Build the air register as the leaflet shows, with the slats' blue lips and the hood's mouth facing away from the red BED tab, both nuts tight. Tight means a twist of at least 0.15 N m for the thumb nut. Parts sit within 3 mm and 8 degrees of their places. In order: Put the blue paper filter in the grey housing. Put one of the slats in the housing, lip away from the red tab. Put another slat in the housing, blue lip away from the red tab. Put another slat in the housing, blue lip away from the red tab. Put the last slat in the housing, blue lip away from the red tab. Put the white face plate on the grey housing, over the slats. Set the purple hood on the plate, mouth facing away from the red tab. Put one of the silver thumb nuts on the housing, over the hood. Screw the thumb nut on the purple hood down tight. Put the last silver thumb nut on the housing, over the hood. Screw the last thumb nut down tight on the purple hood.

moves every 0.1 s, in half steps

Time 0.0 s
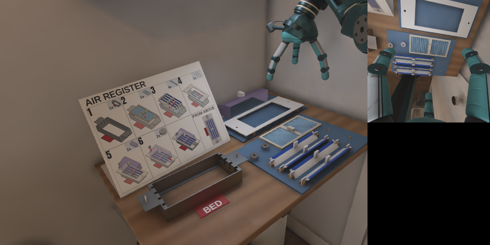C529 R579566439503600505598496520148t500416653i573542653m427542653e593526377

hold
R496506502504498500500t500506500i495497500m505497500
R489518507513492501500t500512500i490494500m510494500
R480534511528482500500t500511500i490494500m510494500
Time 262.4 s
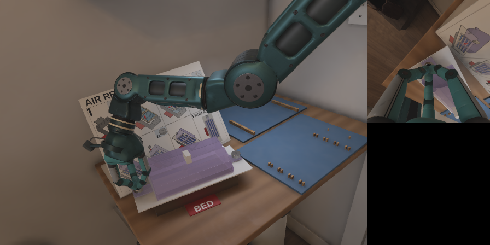C529 R457605376505600502574495567000t500494652i505503652m495503652e528540364

R502514502506612500500
R502510502506598502500t500526481i467481469m532482470
R502500500504558502500t500516489i478487482m522487482
R502494500500506500500t500502501i499499501m502499501
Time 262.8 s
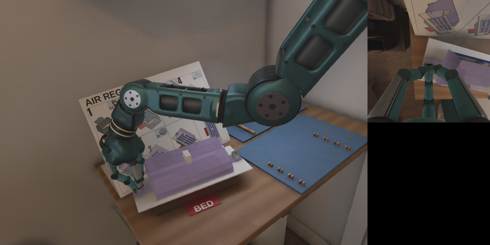C529 R457605375505600502599495509000t500494652i505503652m495503652e535546358

R500492502498450498500t500507497i490494494m510494495
R500494502496410498500t500518489i476486482m523487483
R500498502494392500500t500529479i464479466m535480467
R498500502494392500500t500529479i464479466m535480466
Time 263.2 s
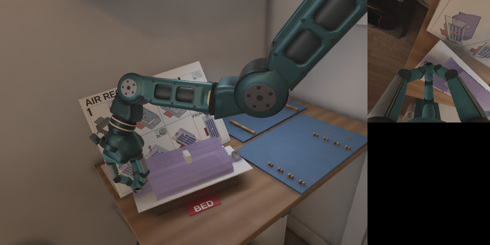C529 R458604376506600502579494561000t500494652i506503653m494503653e530542363

R498510500496432500500
R498518500498484502500
R500516500502546502500i465480466
R500516500506594500500
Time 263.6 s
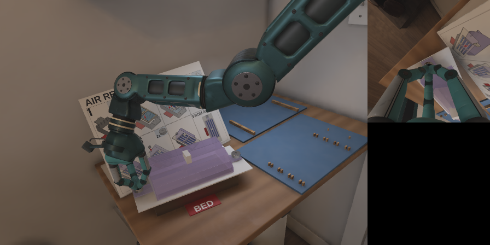C529 R457605376504600502569496572000t500494652i505503652m495503652e528540365

R502516502506612500500
R502514502506608500500i465480467
R502506502504574500500t500522485i471483475m529484475
R502496500t500503498i496498498m504497498
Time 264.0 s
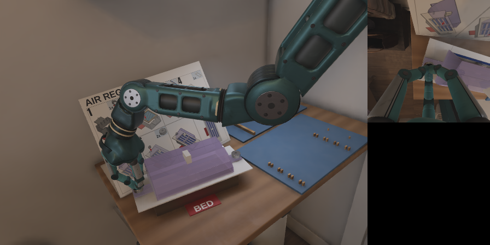C529 R457605376505600502599494511000t500494652i505503653m495503652e535546358

R502494500500472500500t500507497i489494494m510494494
R500494502496422500500t500518489i476486482m523486482
R498496502494396500500t500528480i465480467m534480468
R498498502494386500500t500529479i465480466m535480466
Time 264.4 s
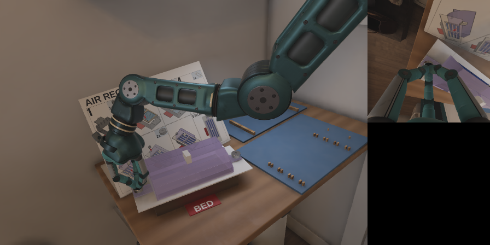C529 R458604376506600502584494553000t500494652i505503653m494503653e531543362

R498506502496412500500i465480466m534480467
R498516500498462500500
R500518500500522500500
R502516500504578500500i466480467
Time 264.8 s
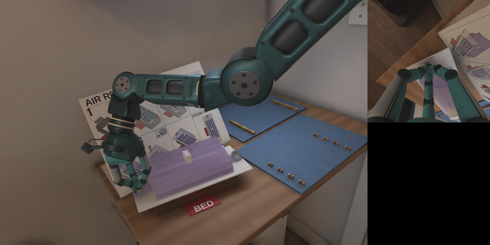C529 R457605376505600502559496580000t500494652i505503652m495503652e527539365

R502516500506608500500
R502516500506612500500
R502510500504590502500t500525482i468482470m532482470
R502500500502548502500t500513490i481489484m519489484
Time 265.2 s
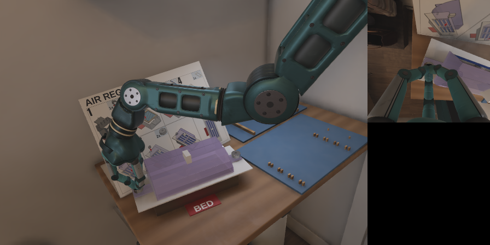C529 R457605376505600502599495514000t500494652i505503652m495503652e535545359

R502494500500496500500t500499501i499499500m501499500
R500492500498442498500t500509496i487492492m513492492
R498494502496406498500t500520488i474485480m526485480
R498498502494388500500t500529479i464479466m535480467
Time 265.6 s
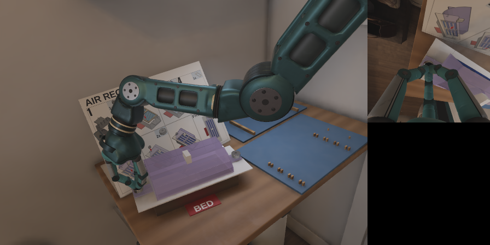C529 R457604375506600502593494537000t500493653i506504653m494504653e532543361

R498502502494398500500i465480466
R498512502496442500500
R498518500500496500500i466480467
R502514500504556500500t500525482i468481470m532481470
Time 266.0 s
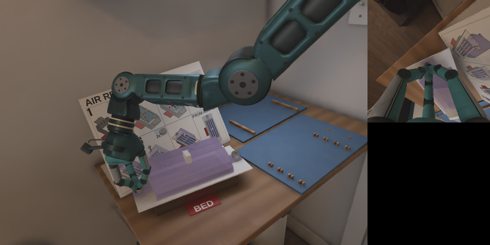C529 R457605376505600502560496580000t500494652i505503652m495503652e526538366

R502514500506598500500t500527481i466480468m534480468
R502514500506612500500
R502514500506606502500
R502514500504566502500
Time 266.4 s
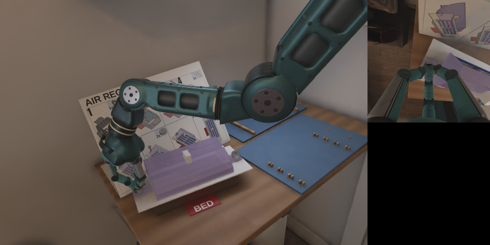C529 R457605376505600502598494518000t500494652i505503652m495503652e534545359

R502514500502524502500
hold
R500514500
R500514500500502498500
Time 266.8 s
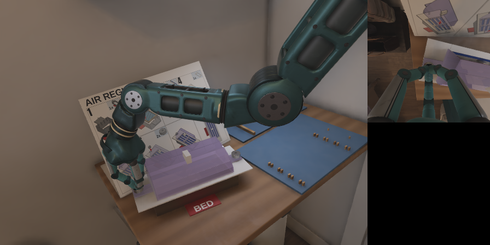C529 R457605376504600502600496508000t500494652i505503652m495503652e535546358

hold
hold
R502502500t500524483i469482472m531482472
R502494500500492498500t500501501i498499500m502499501
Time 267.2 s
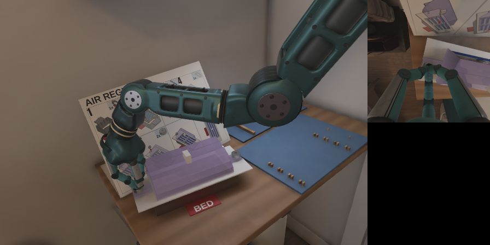C529 R457605376506600501600494508000t500494652i505503652m495503652e535546358

R500492500498452498500t500504498i492496496m507496496
R500494500496410500500t500516490i478488484m521488484
R500498502494390500500t500528481i466480469m534480469
R498500502494388500500t500529479i464479465m536479466
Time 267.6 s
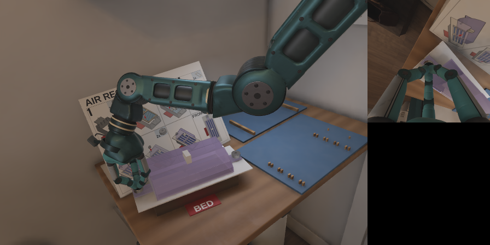C529 R458604375506600502580494559000t500494652i506503653m494503653e530542363

R496508502496426500500
R498518500498478500500
R500516500502540500500t500523484i470482473m530483474
R502514500506590500500t500528480i465480467m535480467
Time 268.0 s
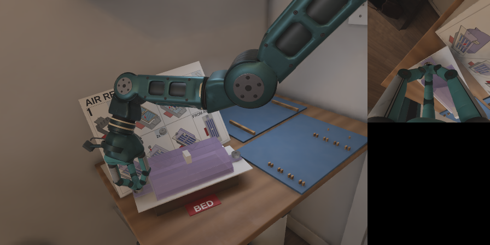C529 R457605376505600502573495568000t500494652i505503652m495503653e527539365

R502514500506610500500
R502514500506612502500
R502506500504580502500t500523484i470483473m530483473
R502496500t500505497i491495495m509495495
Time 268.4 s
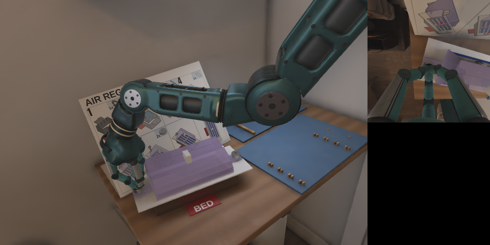C529 R457605376506600501599494510000t500494652i505503653m495503653e535546358

R500494500500476500500t500501499i496498498m504498498
R498494500498424500500t500513493i482490488m518490488
R500496502494394500500t500524484i470483474m530483474
R500498502494384498500t500529480i464479466m535480466
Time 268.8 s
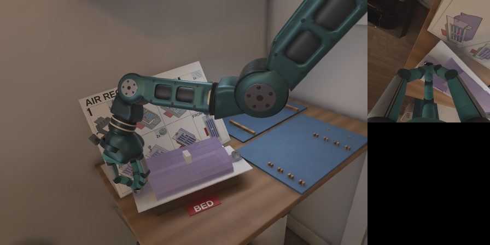C529 R458604375506600502584494554000t500493652i506503653m494503653e531543362

R498506502494412500500i465480466
R496516500496460500500
R500518500500522500500t500524483i469482471m531482471
R500514500506578502500t500526482i467481469m534481469
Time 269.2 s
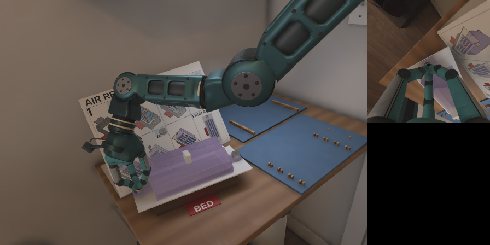C529 R457605376505600502569495572000t500494652i505503652m495503652e526538365

R500514500508608500500t500527480i466480467m534480467
R500514500506612500500
R500510500504590502500t500525482i468482470m532481470
R502498500502548502500t500513491i481489485m519489485
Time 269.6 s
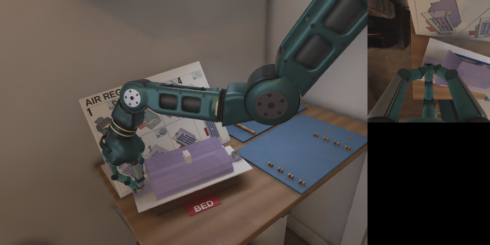C529 R457605376506600502599494515000t500494652i505503652m495503652e534545359

R502492500500496500500t500500501i499500500m501500500
R498494502498438500500t500508496i487493492m513493492
R498496502496400500500t500519489i474485480m526485480
R500498502494386500500t500528479i464479466m535480466
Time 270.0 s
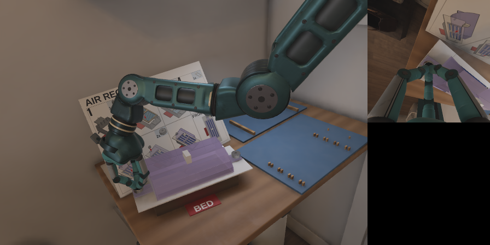C529 R458604376506600502587494548000t500493652i506503653m494503653e532543362

R498502502494400500500
R498512500496444500500t500527480i466480467m534480467
R498518500500502500500t500522484i470483473m530483473
R500514500504562500500t500516489i477487482m523487482
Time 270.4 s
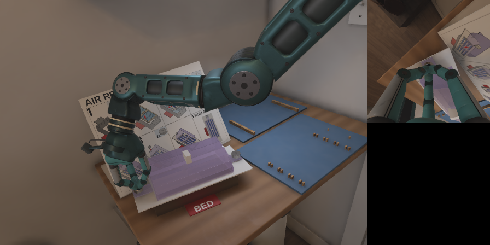C529 R457605376505600502560496580000t500494651i505503652m495503652e526538366

R502514500506602500500t500514491i481489485m520489485
R502514500506614502500t500523484i470482472m531482472
R502512500506602502500t500526482i467481469m533481469
R500502500504562502500t500518488i476486480m524486480
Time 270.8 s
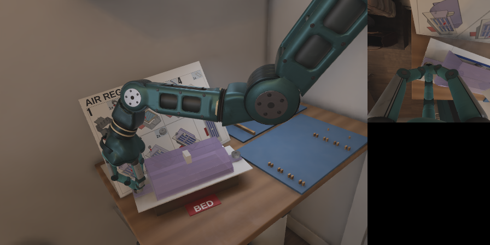C529 R457605375505600502599495512000t500494651i505503652m495503652e534545359

R500492500502512500500t500500502i499499501m502499501
R500492500498454500500t500501500i497498498m503498498
R500494502496408500500t500510494i484491489m516491489
R500498502494388498500t500517490i478487484m522487484
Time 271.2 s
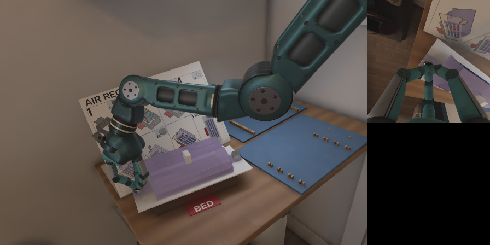C529 R458604375506600502585494552000t500493652i506503652m494503652e533544361

R498500502494390500500t500510495i486492492m514492492
R496510502496432500500t500502499i495497498m505497498
R498518500498484500500
R500516500502546500500m505497497
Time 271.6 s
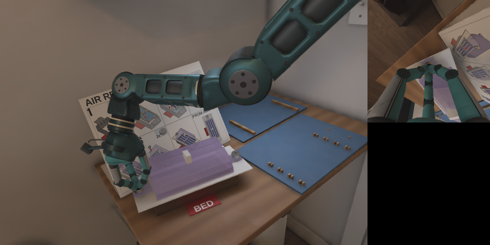C529 R457605376505600502562496578000t500492652i506503653m493504653e525538366

R502516500506592500500t500513492i483490488m518490487
R502516500506612500500t500523485i471483475m530483475
R502514500506610502500t500528480i466480467m535480466
R500504500504574502500t500521485i472484475m529483475
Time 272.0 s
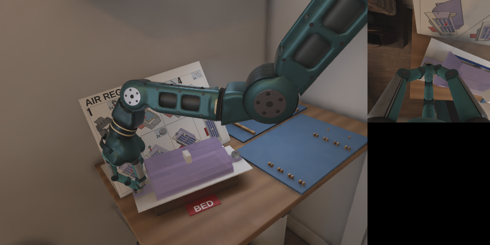C529 R457605376505600502599494515000t500494651i505503652m495503652e534545359

R500494500t500501500i497498499m503498498
R500492500500470500500t500498501i499499500m501499500
R500494500498420500500t500507496i488493492m512493492
R498496502494392500500t500519488i475485480m525485480
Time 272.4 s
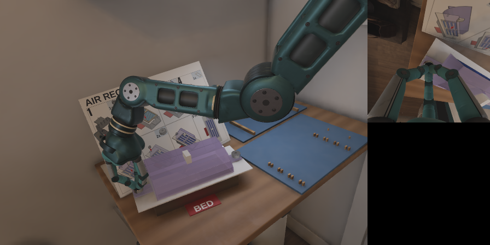C529 R458604375506600502588494546000t500492652i506503652m494504652e533545360

R498498502494386498500t500526482i466481469m534481469
R498506502494416500500t500519487i474485478m526485478
R498518500t500512492i481489486m518489486
R500518502502528500500t500506497i490494493m510494493
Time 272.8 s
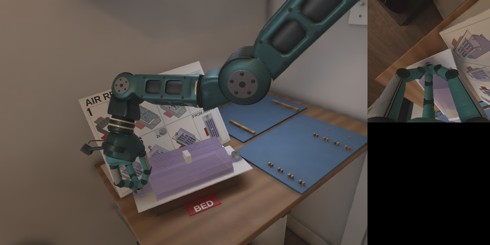C529 R457605376505600501559496581000t500493651i505503651m494503652e525538366

R500512502506584500500t500499500i498499499m502499499
R502512500506610500500t500507496i490494493m511494493
R502514500506612502500t500517489i476486481m524486481
R500512500506586502500t500501502i499499501m502499501
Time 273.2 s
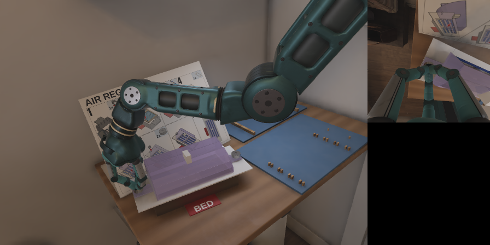C529 R457605375505600501598494519000t500493650i506503651m494503651e534545360

R500512500504542502500t500500502
Rt500501502
Rt500505497i492496495m507496495
R500516500500502498500t500516490i478488484m521488484
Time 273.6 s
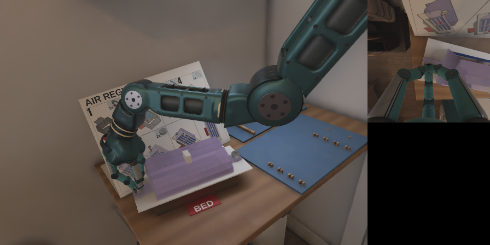C529 R457605376504600502600495509000t500493652i507504653m494504653e535546358

Rt500526482i467481471m532481471
Rt500528480i465480467m535480467
Ri466480468m534480468
Rt500527481
R502506500t500524483i469482472m531482472
R502496500t500511492i483490486m517490486
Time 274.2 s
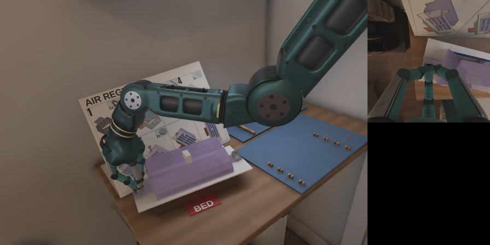C529 R457605376505600502599495509000t500494651i505503652m495503652e535546358

R502492500498476498500t500500501i500500501m500500501
R500492502496430498500t500508496i487493492m513493492
R500496502496398500500t500519488i474485480m525485480
R500498502494386500500t500528480i465480467m535480467
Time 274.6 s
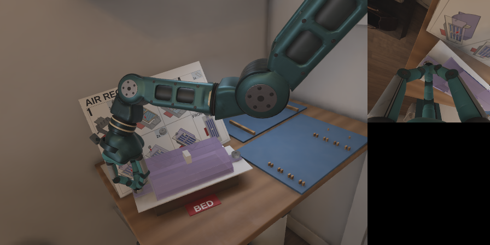C529 R458604376506600502586494551000t500493652i506503652m494503652e532543362

R498504502494406500500
R496514500496450500500t500526481m533481468
R500518500500508500500
R502514500504568500500i467481469
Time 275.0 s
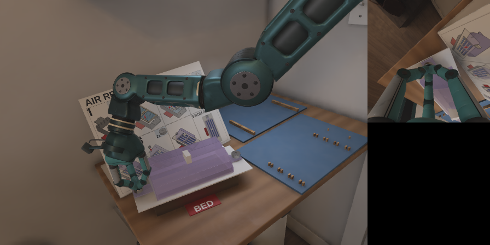C529 R457605376505600502561496579000t500494651i505503652m495503652e526538365

R502514500506604500500
R502514500506612500500m533481469
R502510500506598502500t500525482i468482470m532482470
R502500500504558502500t500515489i479488482m522488482
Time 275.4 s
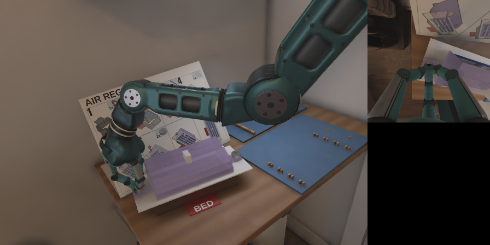C529 R457605376505600502599495512000t500494651i505503652m495503652e534545359

R502492500500508500500t500501502i499499501m502499501
R500492500498450500500t500504498i492495495m508495495
R500494502496410500500t500516491i478487484m521488484
R500498502494392498500t500527480i465480468m534480468
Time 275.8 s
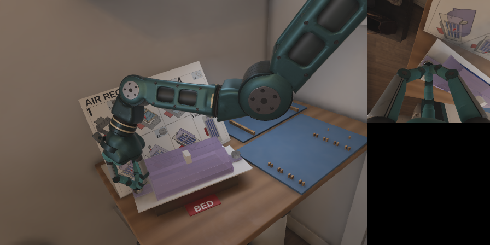C529 R458604376506600502590494543000t500493652i506504653m494503652e533544361

R498500502494392500500t500528480i465480467m535480467
R496510500496430500500
R498518500498482500500t500526481
R500514502502546500500t500521485i472484475m528484475
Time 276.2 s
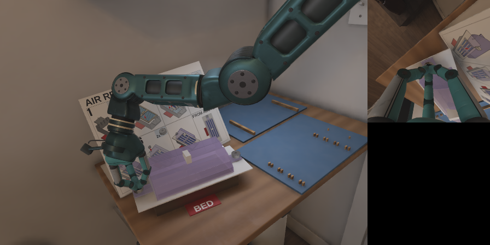C529 R457605376505600501561496579000t500494651i505503652m495503652e525538366

R502514500506594500500t500526481i467481468m533481468
R502514500508612500500
R502514500506610502500
R502504500504574502500t500521486i472484476m528484476
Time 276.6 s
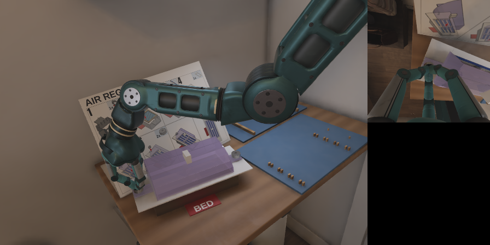C529 R457605376505600502597494522000t500494651i505503652m495503652e534545359

R502494500t500500501i497498499m503498499
R500492500500472500500t500499500
R498494500496424500500t500512493i483490488m517490488
R500498502494396498500t500524484i470483474m530483474
